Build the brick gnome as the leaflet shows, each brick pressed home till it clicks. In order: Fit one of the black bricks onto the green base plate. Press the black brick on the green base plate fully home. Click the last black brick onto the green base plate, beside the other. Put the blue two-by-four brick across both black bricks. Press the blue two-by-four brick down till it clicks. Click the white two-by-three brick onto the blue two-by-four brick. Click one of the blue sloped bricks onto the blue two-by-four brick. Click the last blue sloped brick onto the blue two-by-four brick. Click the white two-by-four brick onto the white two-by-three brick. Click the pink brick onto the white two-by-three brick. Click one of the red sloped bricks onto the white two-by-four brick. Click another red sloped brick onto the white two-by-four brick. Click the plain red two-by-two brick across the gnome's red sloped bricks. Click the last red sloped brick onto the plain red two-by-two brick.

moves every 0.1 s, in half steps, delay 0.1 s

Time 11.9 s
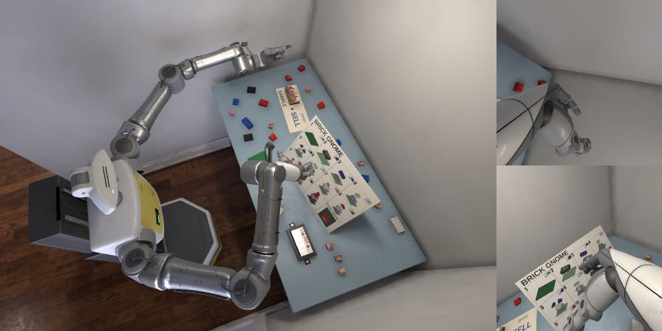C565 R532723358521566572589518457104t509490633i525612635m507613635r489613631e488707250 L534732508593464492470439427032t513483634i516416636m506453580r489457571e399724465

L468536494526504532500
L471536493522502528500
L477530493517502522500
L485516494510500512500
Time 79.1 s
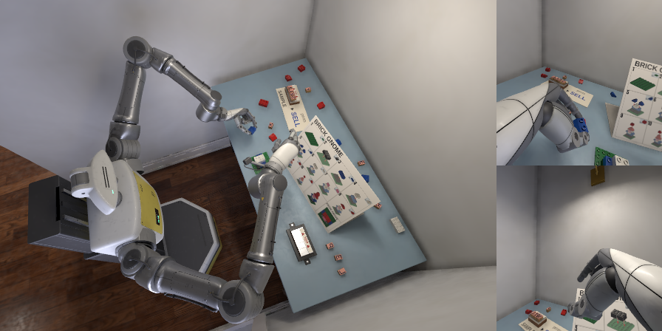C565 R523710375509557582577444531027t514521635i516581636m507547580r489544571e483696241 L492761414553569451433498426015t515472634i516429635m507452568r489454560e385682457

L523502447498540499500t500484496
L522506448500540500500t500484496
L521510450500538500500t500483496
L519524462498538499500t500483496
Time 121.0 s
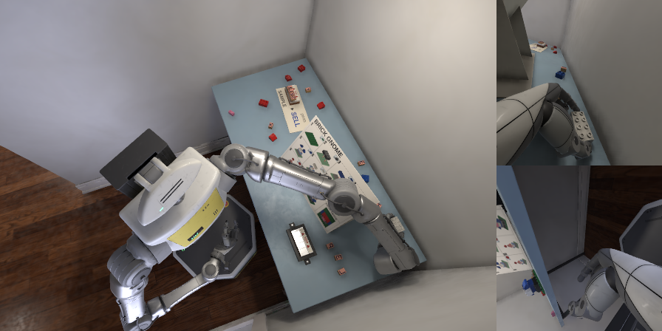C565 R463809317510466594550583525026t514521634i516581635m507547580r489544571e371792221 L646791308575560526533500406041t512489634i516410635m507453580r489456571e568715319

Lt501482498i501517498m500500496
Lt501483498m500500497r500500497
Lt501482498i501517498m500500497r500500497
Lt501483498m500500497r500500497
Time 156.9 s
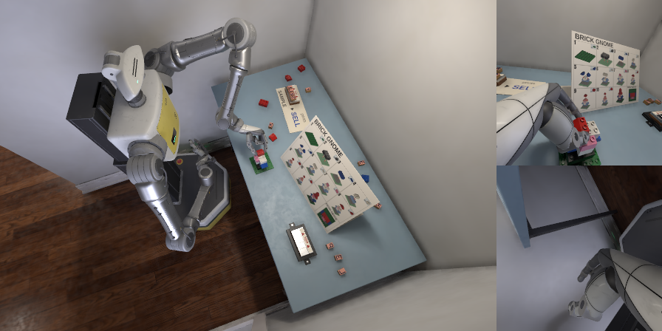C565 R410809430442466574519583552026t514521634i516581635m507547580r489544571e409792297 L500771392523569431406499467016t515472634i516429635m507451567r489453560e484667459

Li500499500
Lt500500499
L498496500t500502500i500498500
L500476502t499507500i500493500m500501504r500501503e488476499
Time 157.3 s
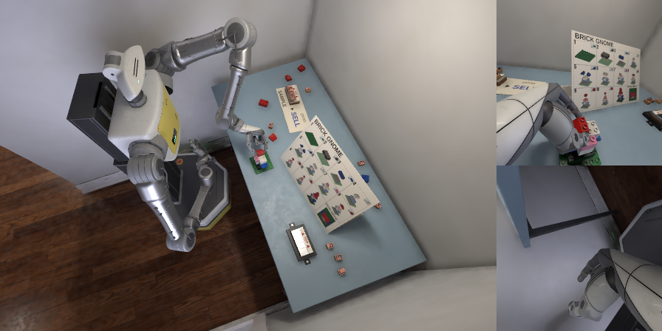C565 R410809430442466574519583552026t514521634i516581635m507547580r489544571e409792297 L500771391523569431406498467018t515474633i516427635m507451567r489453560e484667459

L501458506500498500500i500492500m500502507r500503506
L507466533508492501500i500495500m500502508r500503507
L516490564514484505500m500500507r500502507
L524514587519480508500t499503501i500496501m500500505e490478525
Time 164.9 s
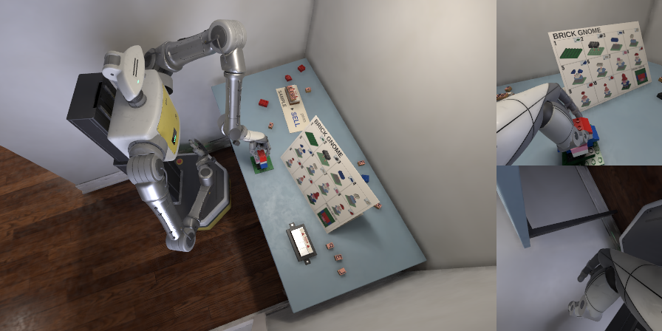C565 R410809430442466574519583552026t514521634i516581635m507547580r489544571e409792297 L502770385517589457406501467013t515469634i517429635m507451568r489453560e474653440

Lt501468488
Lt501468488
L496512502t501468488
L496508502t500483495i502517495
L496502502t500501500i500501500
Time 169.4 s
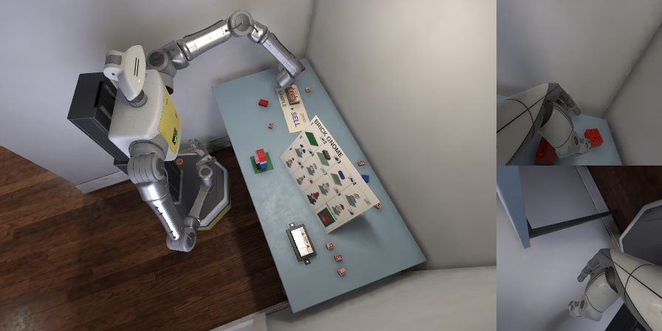C565 R410809430442466574519583552026t514521634i516581635m507547580r489544571e409792297 L553783532565560547558501418032t513483634i516416635m507453580r489457571e481695509

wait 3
L498496496
hold
hold
L498498498
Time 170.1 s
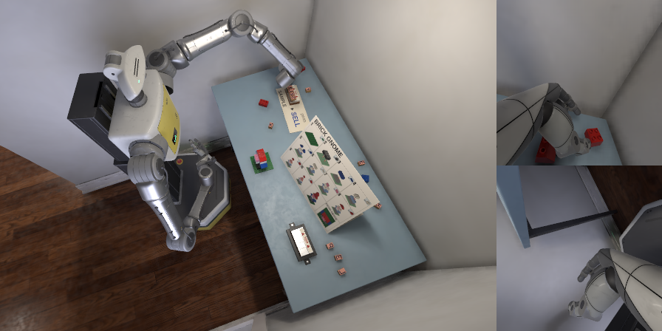C565 R410809430442466574519583552026t514521634i516581635m507547580r489544571e409792297 L553783531565560547558501418032t513483634i516416635m507453580r489457571e481695509

hold
L502500500t500498500i500502500
L519516510t500499500i500501500
L539532517t500494500i500505500m500500499r500500499
L542536522t500500501i500501500m499500500r500500501
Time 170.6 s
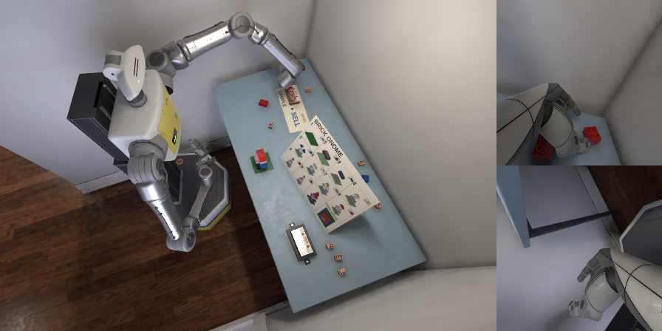C565 R410809430442466574519583552026t514521634i516581635m507547580r489544571e409792297 L557786533565560547558501418029t513481634i516418635m507453580r489457571e482700507

L532526521t501497500i500504500
L521516516498502498500t501497500i500504500r500500501
L511508509t501496500
L506502505t500499500m501500500r500500499
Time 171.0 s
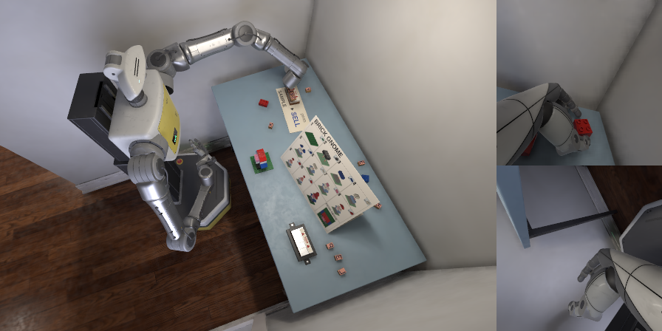C565 R410809430442466574519583552026t514521634i516581635m507547580r489544571e409792297 L563791537565560546558500418023t514477634i517422635m506453580r489457572e483706505

Lt500493499i500508499m501500498r500500498
Lt500499500i499501500m501500500r500500499
L498498500t500496499i500504499m500500499
Lt500491498i501509498m500500498r500500498
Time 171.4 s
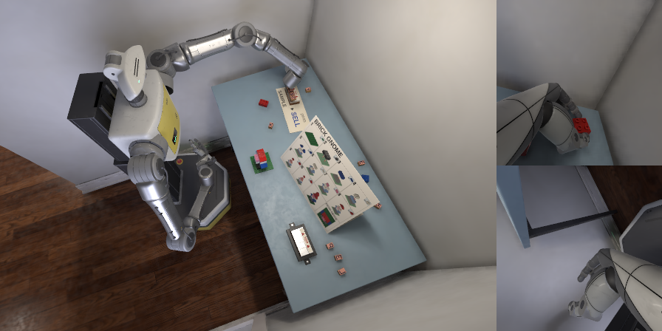C565 R410809430442466574519583552026t514521634i516581635m507547580r489544571e409792297 L563791537566560546557500418018t515474634i516426635m507453579r489457570e483706505

Lt501484496i502516496m500500496r500500497
Lt501485497r500500497
Lt501485497m500500497r500500497
Lt501485496i502514496m500500497r500500497
Lt501485496m500500497r500499497
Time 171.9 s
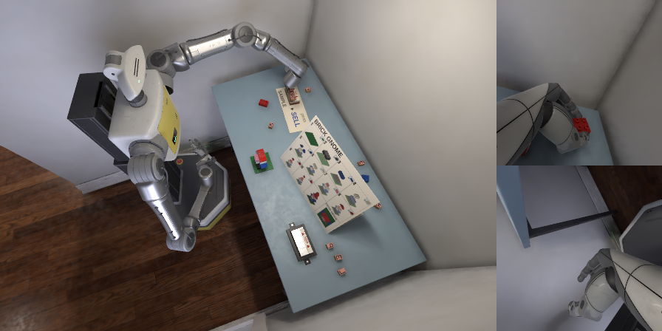C565 R410809430442466574519583552026t514521634i516581635m507547580r489544571e409792297 L563791537566560546557500418014t515471633i517428635m507453575r489456566e483706505

Lt501486496m500500497r500499497
Lt501486496m500500497r500499497
L498494498t501486496m500500497r500499497
L498476498t501486496m500499497
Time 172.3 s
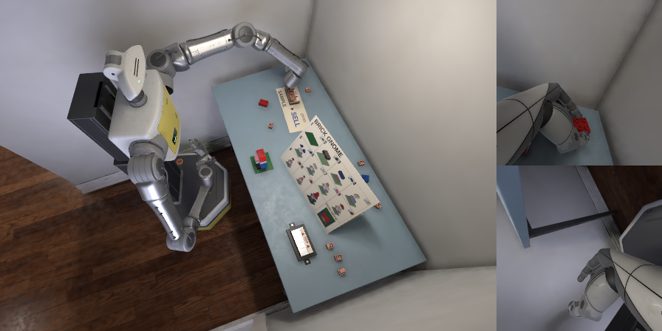C565 R410809430442466574519583552026t514521634i516581635m507547580r489544571e409792297 L563791537566560546557500418014t515471633i517429635m507453570r489455562e483706505

L496454496t501486496r500499498
L488434479t501486496m500499499r500499499
L478428456500504500500t501486497m500499499
L470432433500506500500t501486497
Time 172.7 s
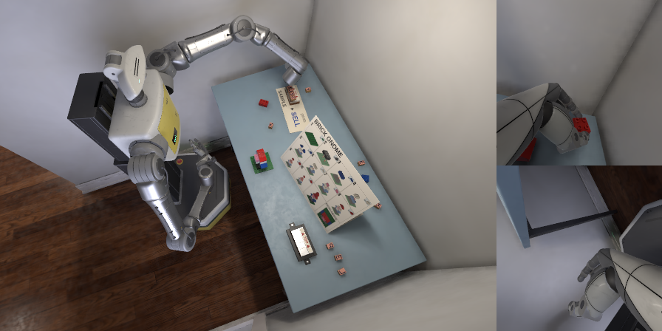C565 R410809430442466574519583552026t514521634i516581635m507547580r489544571e409792297 L561780533566560545556500417015t515471633i517429635m507452568r489454560e482696507

L465442419500506500500t501486496
L465450415500504500500t501485496
L467454421500504500500t501485496
L472462435t501486496
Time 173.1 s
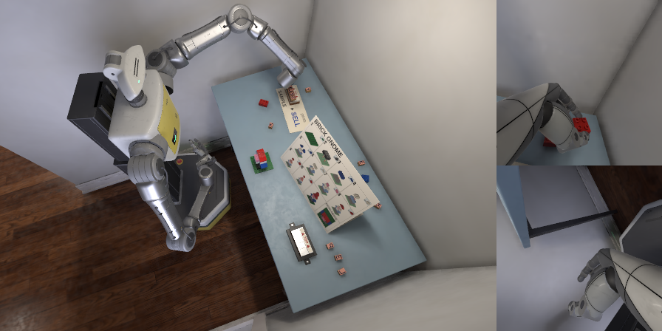C565 R410809430442466574519583552026t514521634i516581635m507547580r489544571e409792297 L555769517568560542553499415015t515471633i517428635m507451567r489454560e480685506

L478472452500502502500t501486496
L488486473t501486496
Lt501486496
Lt501486496
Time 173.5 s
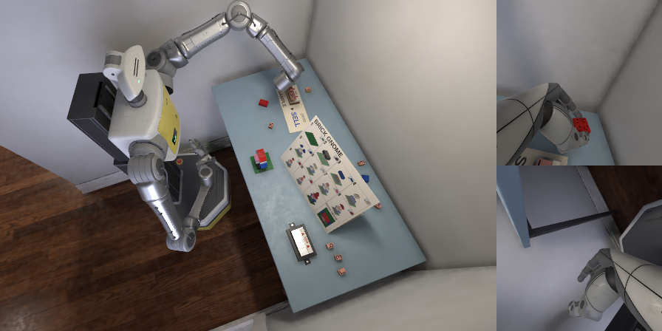C565 R410809430442466574519583552026t514521634i516581635m507547580r489544571e409792297 L552766510568561541552500415015t515471633i517429635m507451567r489454560e480682504

L498498500t501486496
Lt501486496
Lt501486496 B496494498
Lt501486497 B489484494
Lt501486497 B481472490
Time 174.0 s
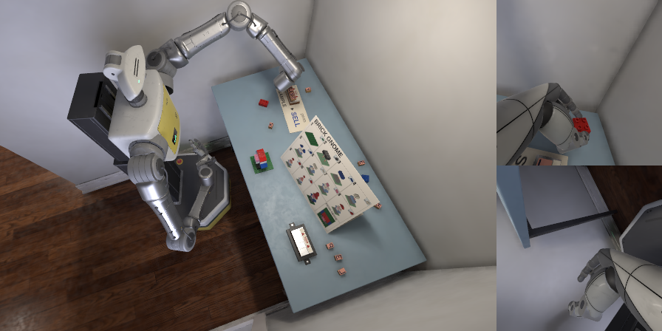C565 R409809429443467575519583552026t514521634i516581635m507547580r489544571e407792294 L552766509568561541552500415015t515471633i517429635m507451567r489454560e479682501

Lt501486496 B474463486
Lt501485496 B467454483
Lt501485496 B463449480
Lt501486496 B462446479
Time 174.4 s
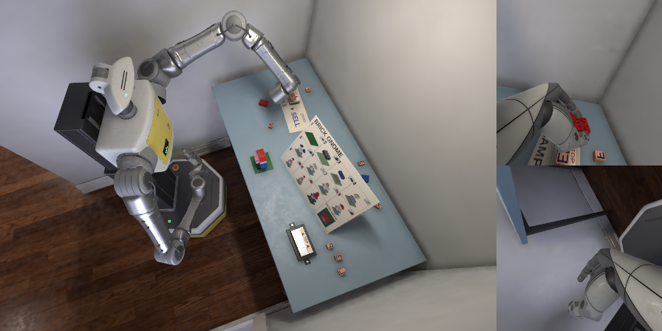C565 R399809411446466577521583551026t514521634i516581635m507547580r489544571e390792275 L545766484570561538548500412015t515471633i517428635m507451567r489454560e472682478

Lt501486496 B462447479
Lt501486496 B464450481
Lt501486496 B468455483
Lt501486496 B474463486
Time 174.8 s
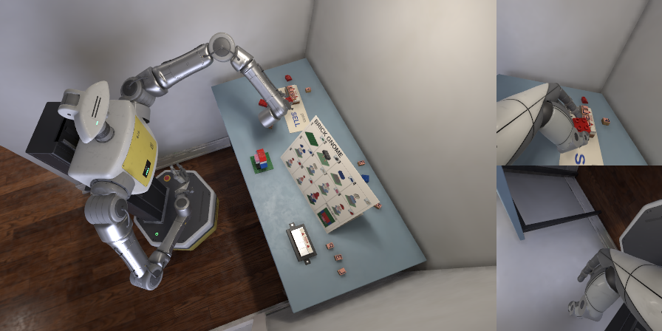C565 R384809387450466580524583550026t514521634i516581635m507547580r489544571e369792253 L534765453572560535543500410015t515471633i517429635m507451567r489454560e462682452

Lt501486496 B481473489
Lt501486496 B489484493
Lt501486496
L500502506t501486497
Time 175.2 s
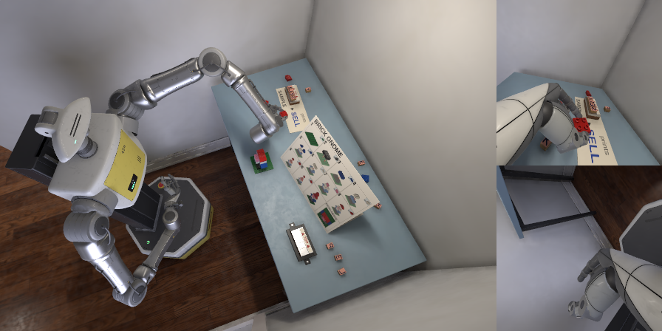C565 R377809377452466581526583550026t514521634i516581635m507547580r489544571e360792245 L529765438573560533541500409015t515471633i517429635m507451567r489454560e457682441

Lt501486497
Lt501486496
Lt501485496
Lt501485496
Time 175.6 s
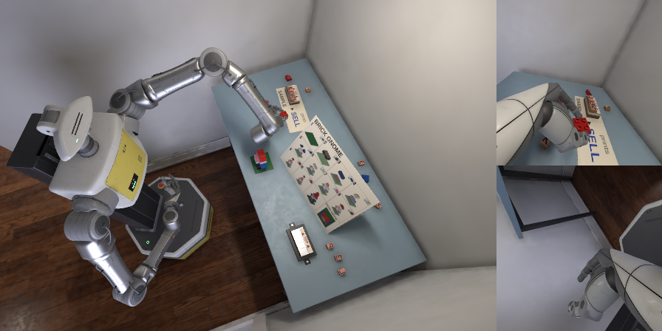C565 R378809378452466581526583549026t514521634i516581635m507547580r489544571e360792245 L529766439573561532541500409015t515471633i517429635m507451567r489454560e458682442

Lt501486496
Lt501486496
Lt501486496
Lt501486496
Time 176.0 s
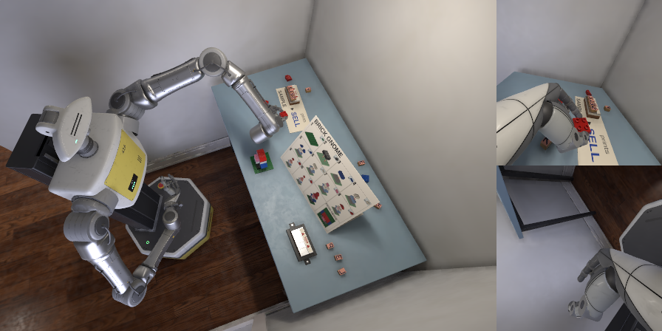C565 R378809377452466581526583549026t514521634i516581635m507547580r489544571e360792245 L529766439573561532541500409015t515471633i517429635m507451567r489454560e457682442

L496498498t501486496
L485494485t501486496
L473492465500502500500t501486496
L457486440500506500500t501486496
L445484422500506500500t501486496
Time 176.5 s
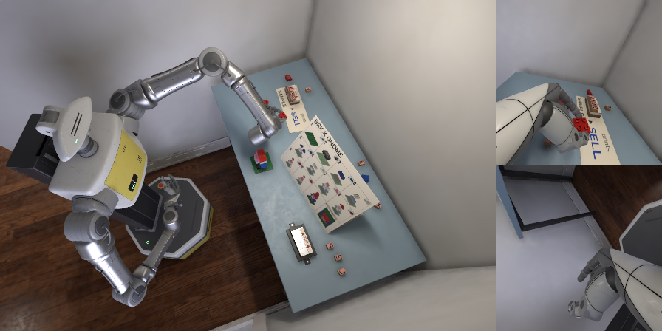C565 R378809377452466581526583549026t514521634i516581635m507547580r489544571e360792245 L526765434573561532540500408015t515471633i517429635m507451567r489454560e458680440

L438480412500506500500t501486497
L438478408500506500500t501486497
L440476408500508500500t501486496
L442476406500508500500t501485496
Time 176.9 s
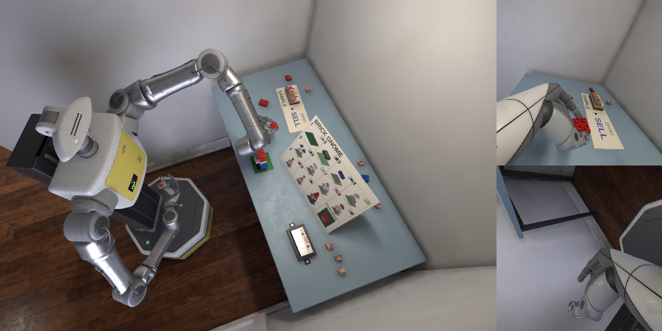C565 R378809377452466581526583550026t514521634i516581635m507547580r489544571e360792245 L514761416575561528535500406015t515471633i517429635m507451567r489454560e459676432

L442478404500506500500t501485496e505486436
L440484404498506500500t501486496e501476416
L442492408498506500500t501486496e498478412
L449500416500506500500t501486496e499488416
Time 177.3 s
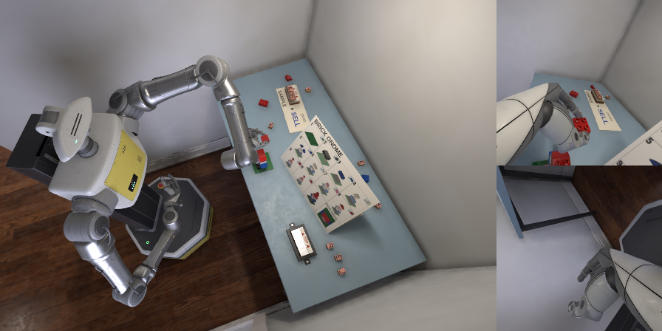C565 R378809377452466581526583550026t514521634i516581635m507547580r489544571e360792245 L502757397576560523530499405015t515471633i517428635m507451567r489454560e459672416

L472516443500506502500t501486496e499498432
L497528476t501486496e500506456
L508524498t501486496
L506510502t501486496
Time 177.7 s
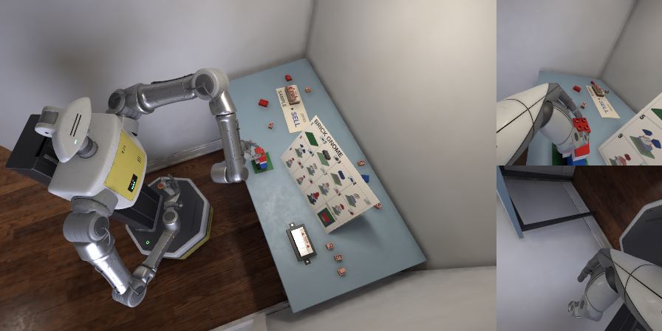C565 R378809377452466581526583550026t514521634i516581635m507547580r489544571e360792245 L498761387577561521527500404015t515471633i517429635m507451567r489454560e459673406

Lt501486496
L498498502t501486496
Lt501486497
Lt501486497
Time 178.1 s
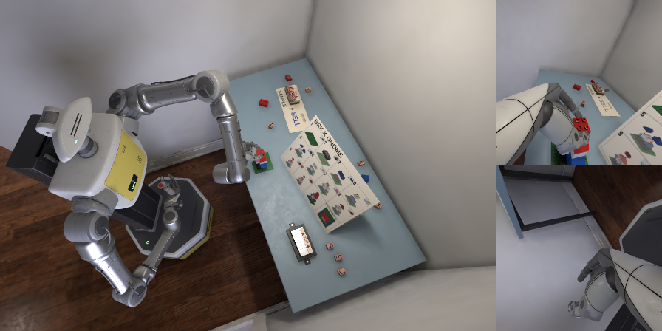C565 R378809377452466581526583550026t514521634i516581635m507547580r489544571e360792245 L498762387576561521527499404015t515471633i517429635m507451567r489454560e459673406

Lt501486496
Lt501485496
L498500502t501485496
L498500504t501486496
Lt501486496
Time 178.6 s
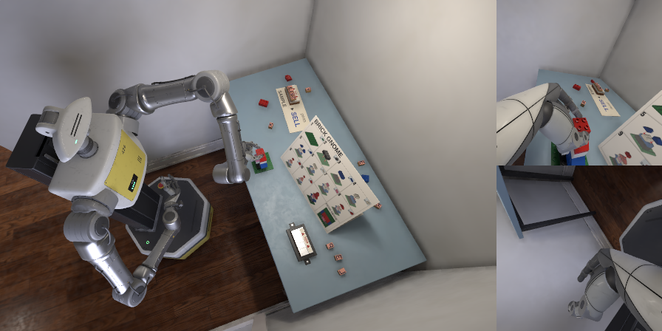C565 R378809377452466581526583550026t514521634i516581635m507547580r489544571e360792245 L498762387576561521527499404015t515471633i517428635m507451567r489454560e459673406

Lt501486496
Lt501486496
Lt501486496
L500500502t501478494i503522493m500500501
L506502502500500498500t502471490i504528489
L510506504t502471490
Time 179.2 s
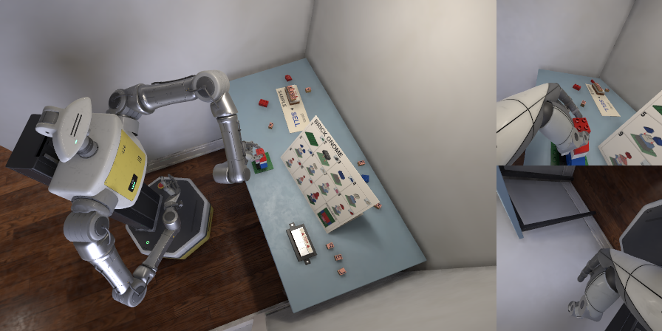C565 R378809377452466581526583550026t514521634i516581635m507547580r489544571e360792245 L499762387577561521527499404014t515471633i516429635m507451568r489454560e459673407

L506508504t503470489i505529489
L502508506498500500500t502471490m500500499
L500504504t502472490i505527490
L498502504t502474491i505525491
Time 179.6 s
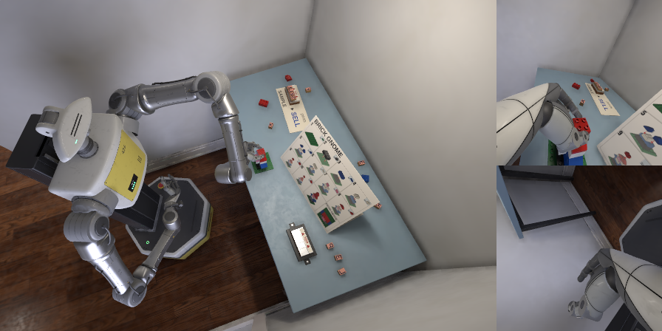C565 R378809377452466581526583550026t514521634i516581635m507547580r489544571e360792245 L500764388577561521527498404014t515471633i516429635m507451568r489454560e459675407

L498502502t502476493i504523493
L498502502t502471490i503528489
L498502502t503470489i503530488
L498504500t503470489
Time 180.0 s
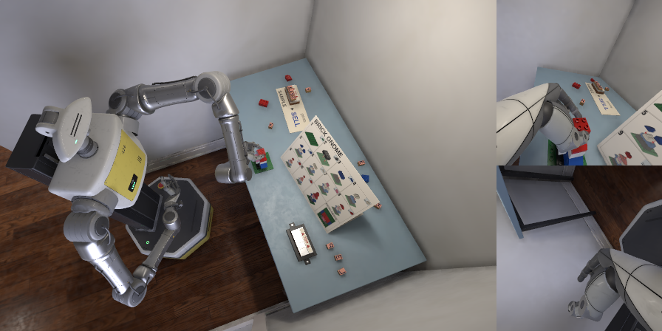C565 R378809377452466581526583550026t514521634i516581635m507547580r489544571e360792245 L500764388577561521527498404014t515470633i516429635m507451567r489454560e460675407

L498508500t503470489
L498510500t502470489
L498514502t503470489
L500516502t503470489
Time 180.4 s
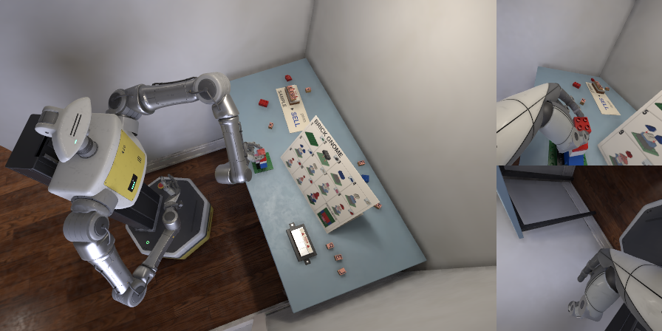C565 R378809377452466581526583550026t514521634i516581635m507547580r489544571e360792245 L500766388577560521527498404014t515470633i521429635m507451567r489454560e460676406

Lt504470489
Lt504470489
Lt504470489
Lt504470489
L500512502t505467487i501533485
L500518502t505467487
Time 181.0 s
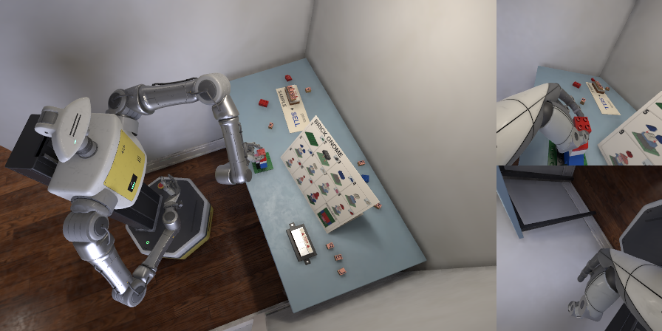C565 R378809377452466581526583550026t514521634i516581635m507547580r489544571e360792245 L500766388577560521528498404013t515470633i521429635m507451567r489454560e460677406

L498520502t505467487
Lt504467487
Lt504467487
Lt504467487
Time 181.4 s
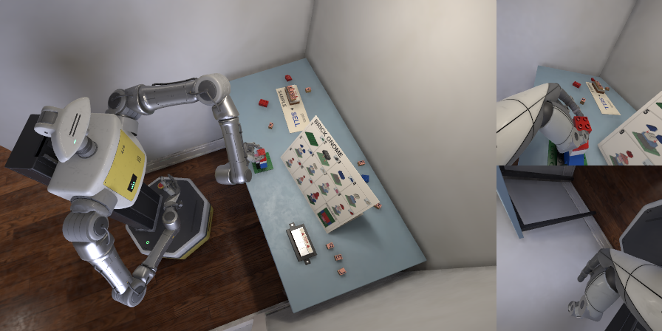C565 R378809377452466581526583550026t514521634i516581635m507547580r489544571e360792245 L500767388578560521527498404013t515469633i520429635m507451567r489454560e460677406

Lt504467487
L500512502t502481494i501520493
L500502502t500498500i500502500
L498498502t500501500i500499500
L498498502
Lt500500499
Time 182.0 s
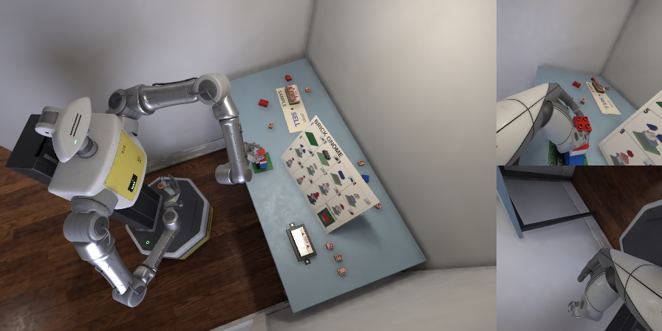C565 R378809377452466581526583550026t514521634i516581635m507547580r489544571e360792245 L500766388577561521527498404016t515472634i520427636m507451567r489454560e460677407

Lt500501500i500499500
L498488500t499504500i500496500
L500466500t499507500i499492500m500501505r500502505
L510452512t499506500i498494500m500502508r500503507
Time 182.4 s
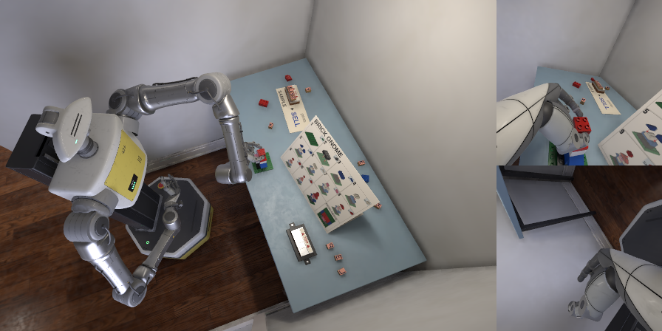C565 R378809377452466581526583550026t514521634i516581635m507547580r489544571e360792245 L501764388577561521527499404023t514476633i520422635m507452568r489454561e459675407

L533454533t499503501i497498500m499501509r500503507
L548470560500498502500t500502501i498499500m499500507r500501506
L546490586m500500505
L532504605500498502500
